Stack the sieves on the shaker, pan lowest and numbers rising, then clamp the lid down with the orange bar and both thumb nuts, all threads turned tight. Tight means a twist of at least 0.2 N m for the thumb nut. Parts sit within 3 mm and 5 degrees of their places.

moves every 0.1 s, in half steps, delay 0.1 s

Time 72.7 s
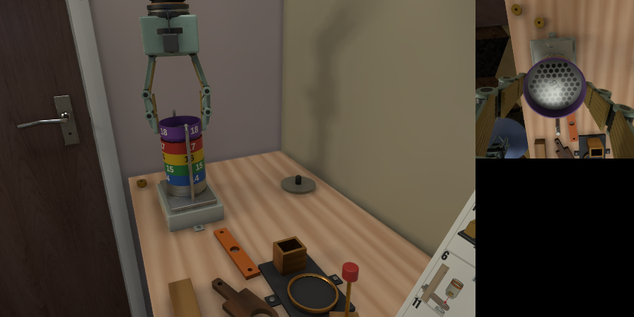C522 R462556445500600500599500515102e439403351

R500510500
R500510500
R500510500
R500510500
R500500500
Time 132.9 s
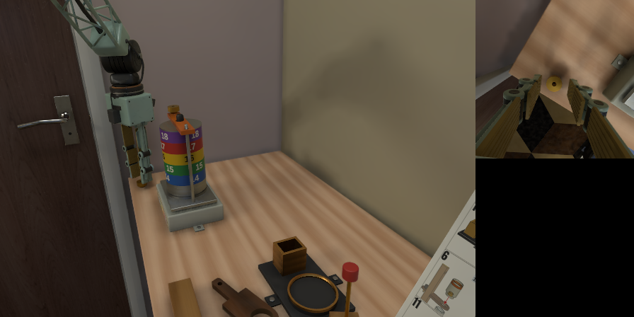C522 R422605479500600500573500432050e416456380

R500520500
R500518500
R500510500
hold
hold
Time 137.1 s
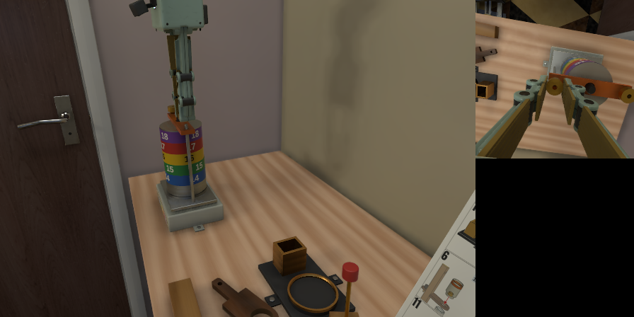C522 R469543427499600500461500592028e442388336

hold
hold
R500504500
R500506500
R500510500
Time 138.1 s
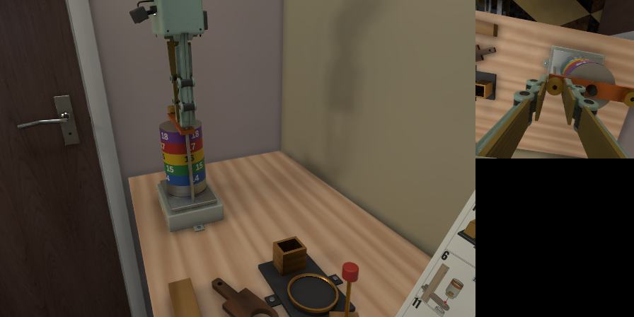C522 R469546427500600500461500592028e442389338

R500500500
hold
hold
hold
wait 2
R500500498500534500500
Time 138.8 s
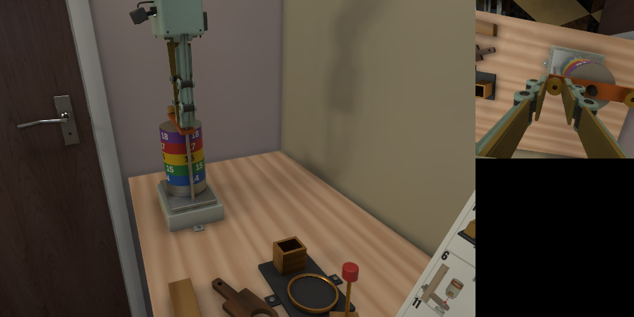C522 R469546427500600500461500592028e442389338

R500500498500568500500
R500500498500584500500
R500500498500586500500
R500500498500586500500
R500500498500586500500
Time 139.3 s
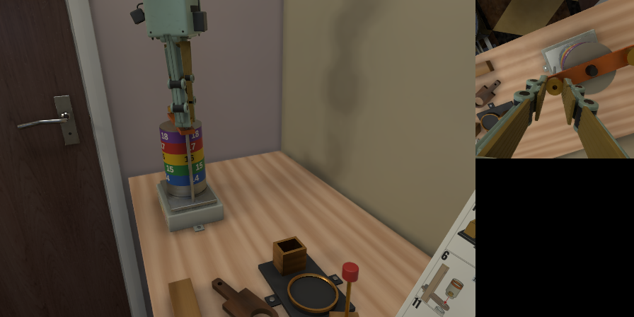C522 R469546427500600501522499598028e442389338

R500500498500584502500
R500500498500586502500
R502500498500586500500
R500500498498586500500
R500500500500584500500
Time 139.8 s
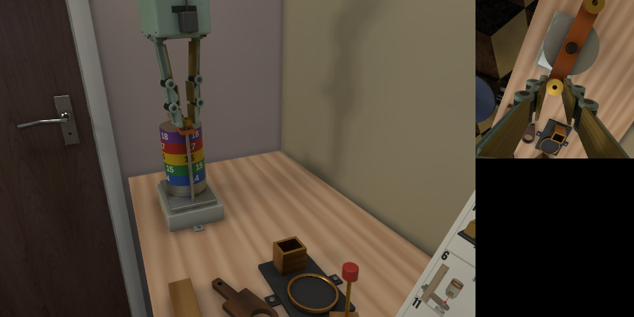C522 R469546427500600500584500554028e442389338

R500500498500584500500
R502500498500586502500
R502500498500586500500
R500500500498584500500
R500500500498584502500
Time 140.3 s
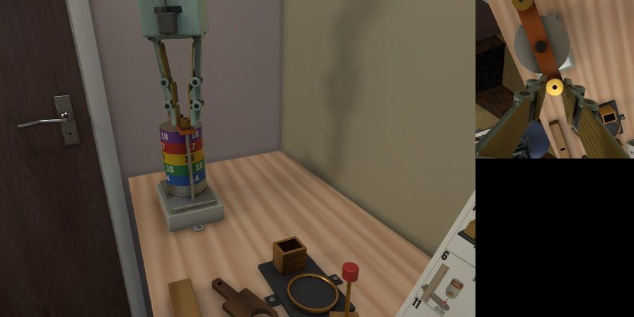C522 R469546427500600501598500480028e442389338

R500500498500586502500
R502500498500586500500
R502500498500584500500
R502500498500584500500
R502500498500586500500
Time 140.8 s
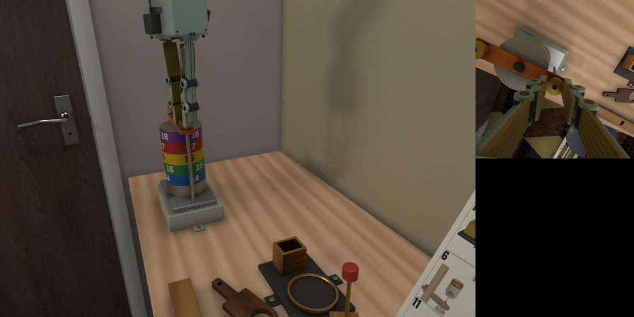C522 R469546427500600500557500418028e442389338

R500500498500586500500
R502500498500586500500
R502500498500584500500
R502500498500584500500
R502500498500584500500
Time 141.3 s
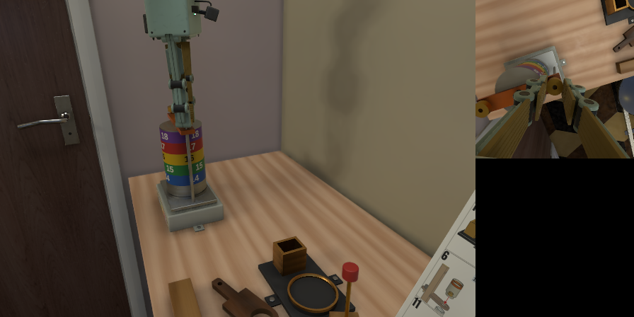C522 R469546428500600500475500403028e442389338

R502500498500586500500
R502500498500586500500
R502500498500586500500
R502500498500584500500
R502500498500584500500
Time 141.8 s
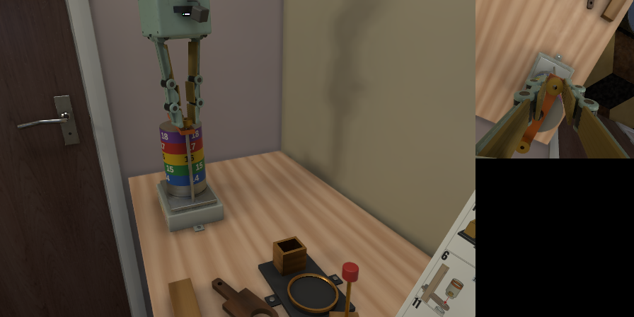C522 R469546428500600500419500442028e442389338

R502500498500584500500
R502500498500586500500
R500500498500576500500
R500500498500544500500
hold
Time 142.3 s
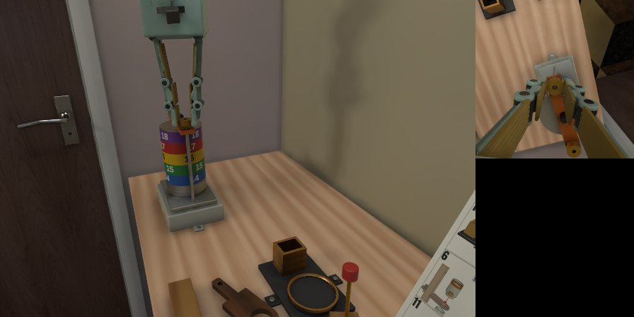C522 R469546428500600500401500511028e442389338

hold
R500500500500500500500
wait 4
R500500500500500500510
hold
hold
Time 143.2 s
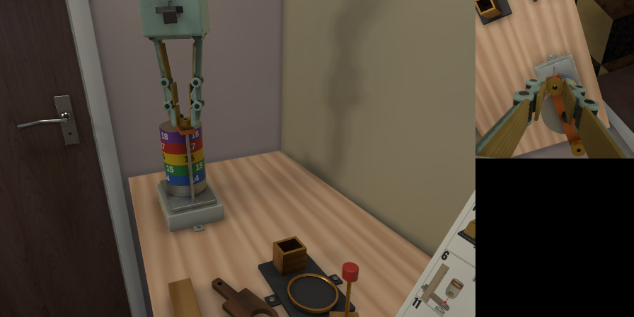C522 R469546428500600500401500512035e442389338

hold
R500500500500480500500
R500500500500448500500
R500500498500424500500
R500500498500418500500
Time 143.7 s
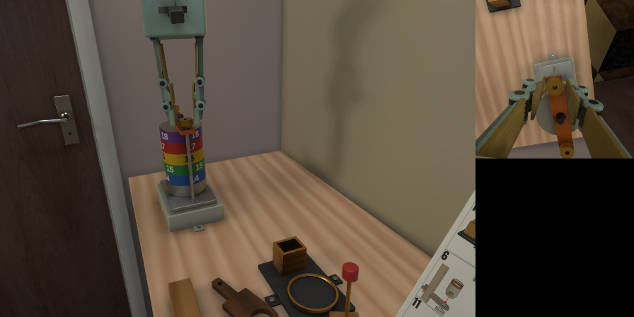C522 R469546427500600500401500488039e442389338

R500500500502416500500
R500500500502416500500
R500500500500416500500
R500500500500418500500
R500500500500418500500
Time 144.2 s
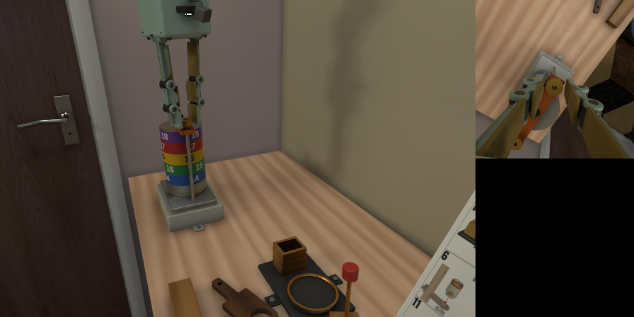C522 R469546427500600500436500423039e442389338

R500500498500416500500
R500500500500416500500
R500502500500416500500
R500500500500418500500
R500500500500418498500
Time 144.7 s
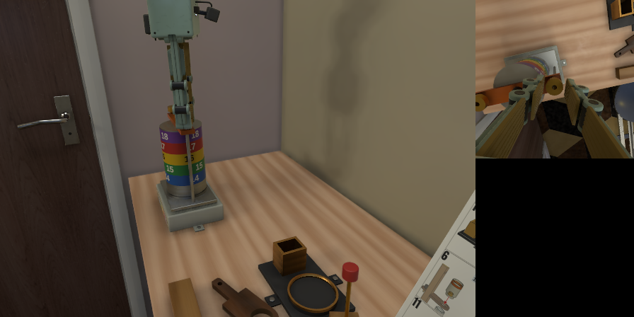C522 R469546427500600500507500400039e442389338

R500500500500416498500
R500500500500416500500
R500500500500416500500
R500500500500416500500
R500500500500418500500
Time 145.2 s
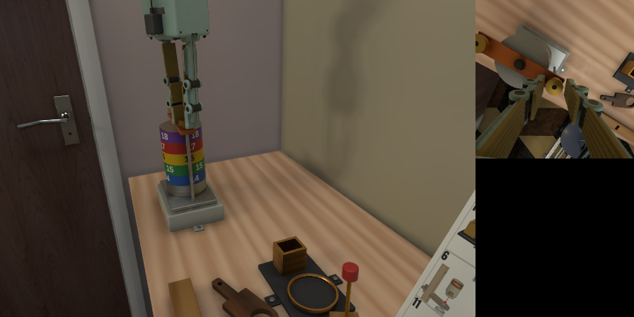C522 R469546427500600500579500438039e442389338

R502500500500418500500
R500500500500416500500
R498500500500416500500
R500500500500418500500
R502500500500418500500
